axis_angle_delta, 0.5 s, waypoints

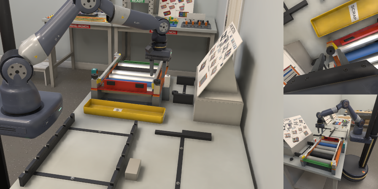R 564 315 177, 0 0 -100, -99 12 0, 44. Base. Camera 701 -983 666, -14 90 -42, 98 17 3

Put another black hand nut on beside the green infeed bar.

position: 0.0 0.1 0.9
base: 0.0 0.0 0.0
